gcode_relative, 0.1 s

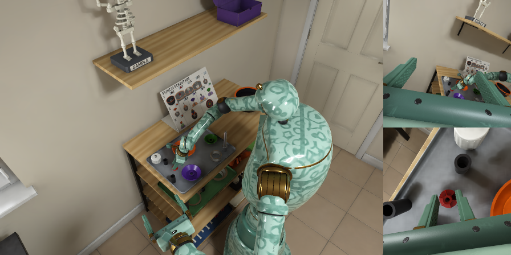R 551 -91 33, 40 12 -91, 28 -96 -1, 32. L 383 422 498, 70 -71 -7, -69 -70 17, 110. Base. Camera 138 807 1289, 22 -68 -70, -96 -27 -4

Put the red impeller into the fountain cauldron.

T1 G91 G1 X0.3 Y0.4 Z0.4 A0.4 B-0.2 C0.1 S26.6
